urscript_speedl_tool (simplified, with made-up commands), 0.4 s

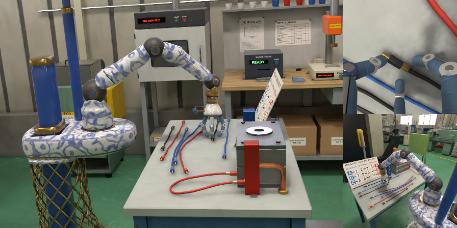R 157 658 2057, -4 98 -18, 17 18 97, 48, tips 0 -32 146, 28 16 146, -28 16 146. Base. Camera 1525, -2 26 97, 100 6 0

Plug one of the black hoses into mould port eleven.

speedl(in_tool([0.002, 0.001, 0.007, 0.00, 0.00, 0.00]), a=5)
rq_move(168)
set_thumb([0.000, 0.000, 0.000])
set_index([0.000, 0.000, 0.000])
set_middle([0.000, 0.000, 0.000])
set_base([0.000, 0.000, 0.000])
